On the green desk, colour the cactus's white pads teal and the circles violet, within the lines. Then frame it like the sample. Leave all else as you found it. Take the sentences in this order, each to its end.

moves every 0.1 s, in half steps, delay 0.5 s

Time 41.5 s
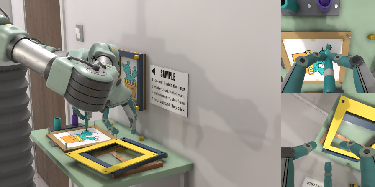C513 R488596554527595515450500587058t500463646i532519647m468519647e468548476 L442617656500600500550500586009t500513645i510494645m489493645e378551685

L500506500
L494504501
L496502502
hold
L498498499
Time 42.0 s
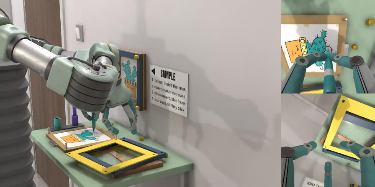C513 R488596554527595515450500587058t500463646i532519647m468519647e468548476 L451616649500600500550500586009t500513645i510494645m489494645e388551679

hold
hold
L492498501
L488498503
L489498509
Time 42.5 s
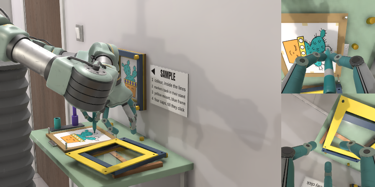C513 R488596554527595515450500587058t500463646i532519647m468519647e468547476 L451618649500600500550500587009t500513645i510494645m489494645e388552679

L496498509
L503498510
L508498506
L512496501
L514496495
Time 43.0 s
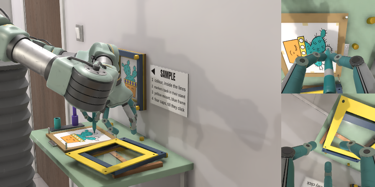C513 R488596554527595515450500587058t500463646i532519647m468519647e468548476 L451618649500600500550500586009t500513645i510494645m489494645e387552679

L511498488
L508498486
L501498486
L497498488t499477485i476514482
L490498490
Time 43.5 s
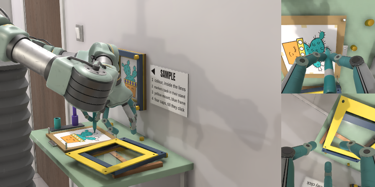C513 R488596554527595515450500587058t500463646i532519647m468519647e468548476 L452618650500600500550500586009t500513645i510494645m489494645e387552679

L486498492
L480498498
L478498504
L480498508
L485498514
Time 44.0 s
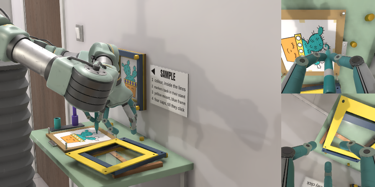C513 R488596554527595515450500587058t500463646i532519647m468519647e468548476 L453618648500600500550500587009t500513645i510494645m489494645e390552677

L489498515
L493498513
L500498510
L507498507
L513496507
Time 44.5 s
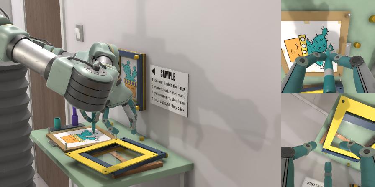C513 R488596554527595515450500587058t500463646i532519647m468519647e468547476 L450618647500600500550500587009t500513645i510494645m489494645e387552679

L515496503
L515498496
L513498489
L509498484
L502498484t499477485m528519475
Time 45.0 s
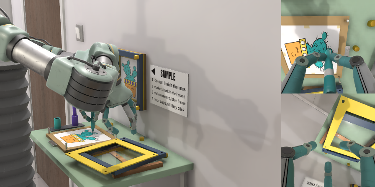C513 R488596554527595515450500587058t500463646i532519647m468519647e468547476 L449618650500600500550500587009t500513645i510494645m489494645e386552680

L492498487t499477485
L484498491t499477485i476513483
L478498499t499477485
L478498506t499477485
L482498512t499477485
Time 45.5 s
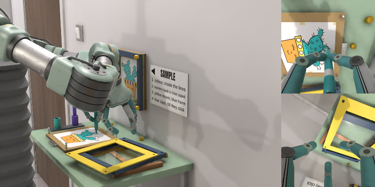C513 R488596554527595515450500587058t500463646i532519647m468519647e468548476 L453618649500600500550500587009t500513645i510494645m489494645e389552678

L489498515t499477485
L501498513t499477485
L509498509t499477485
L514498501t499477485
L515498493t499477485i476514483
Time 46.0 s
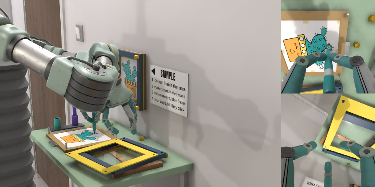C513 R488596554527595515450500587058t500463646i532519647m468519647e468548476 L451618647500600500550500587009t500513645i510494645m489494645e388552679

L508498489t499477485
L501498488t499477485
L492498494t499477486
L487498498t499477485e494510498
L485498504t499477485
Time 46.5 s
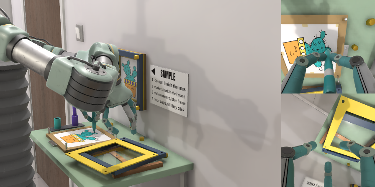C513 R488596554527595515450500587058t500463646i532519647m468519647e468548476 L451618649500600500550500587009t500513645i510494645m489494645e388552679

L488498506t499477485
L493498507t499477485
L498498506t499477485
L504498501t499477485
L507496497t499477485
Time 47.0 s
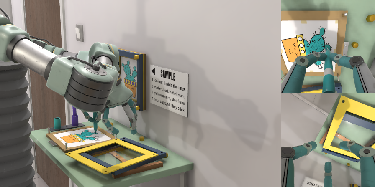C513 R488596554527595515450500587058t500463646i532519647m468519647e468547476 L452618648500600500550500586010t500513645i511494645m489494645e389552678

L505492496t499477485
L500488493t499477485
L503486468t499477485
L509488440t499477485
L514492426t499477485
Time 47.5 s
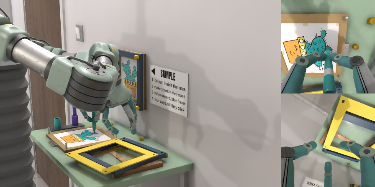C513 R488596554527595515450500587058t500463646i532519647m468519647e468547476 L451618649500600500550500587009t500513645i511494645m489494645e387553678

L513498435t499477485
L508504459t499477485
L501506481t499477485
L498506496t499477485
L496504502t499477485
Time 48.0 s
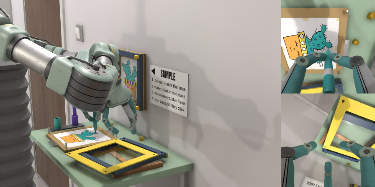C513 R488596555527595515450500587058t500463646i532519647m468519647e468547476 L453616644500600500550500586010t500513645i511494645m489494645e390552677

L497502500t499477485
L497500500t499477485
Lt499477485
Lt499477485
Lt499477485
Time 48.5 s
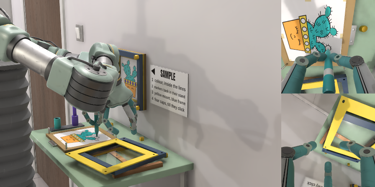C513 R488596554527595515450500587058t500463646i532519647m468519647e468547476 L455617635500600500550500587010t500513645i511494645m489494645e395553672

L497498500t499477485
L500498500t499477485
L502498497t499477485
L502498494t499477485
L499498492t499477485
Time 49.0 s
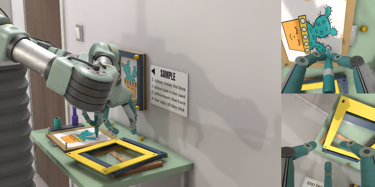C513 R488596554527595515450500587058t500463646i532519647m468519647e468547476 L455618635500600500550500587009t500513645i511494645m489494645e395553672

L493498493t499477485
L487498493t499477485i475513482
L487498498t499477485
L486498502t499477485
L487498508t499477486
L489498512t499477486
